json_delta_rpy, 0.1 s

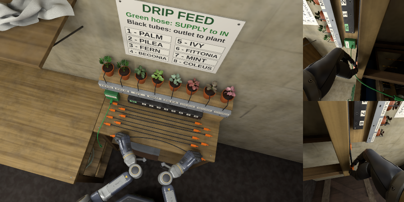R 551 -280 790, 23 -84 -49, 89 -3 46, 1, tips 15 34 124, 16 57 126, 6 44 70, -10 40 62, -21 40 56. L 551 207 790, 25 83 -49, -88 -1 -47, 1, tips 15 -36 124, 16 -59 126, 6 -44 71, -10 -40 63, -21 -40 56. Base. Camera 345 -47 1985, 36 9 -93, 25 -97 1

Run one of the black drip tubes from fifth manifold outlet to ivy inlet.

{"right": {"position": {"x": -1.9, "y": 0.0, "z": 3.7}, "grip": 0.00, "little": {"little_x": -0.2, "little_y": -0.3, "little_z": -1.0}}, "left": {"position": {"x": -2.0, "y": 0.1, "z": 3.7}, "grip": 0.00, "middle": {"middle_x": 0.0, "middle_y": 0.0, "middle_z": -0.9}, "ring": {"ring_x": 0.0, "ring_y": 0.1, "ring_z": -1.4}, "little": {"little_x": -0.7, "little_y": 0.0, "little_z": -1.2}}}
